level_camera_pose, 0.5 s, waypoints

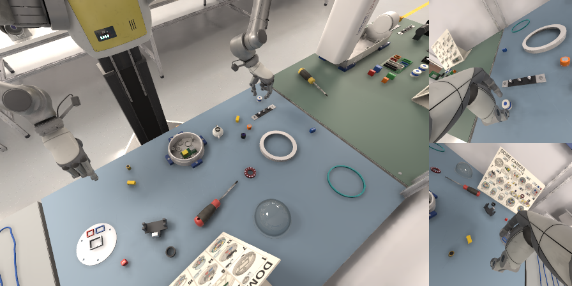R -401 564 325, 0 100 0, 57 0 -82, 37, tips 13 14 134, 16 87 136, 7 47 80, -11 43 71. L 179 671 748, 0 100 0, -91 0 41, 19, tips 15 -26 134, 16 -75 135, 7 -47 80, -11 -43 71. Base. Camera 705, -3 81 59, 100 4 0
R400641331500600500557500418037t500500500i500500500m500500500r500500500 L545668437500600500409500541019t500500500i500500500m500500500r500500500 B500500500

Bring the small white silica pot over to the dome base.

Ri499500500 L545671437500600500409500541019t500499500i499499500
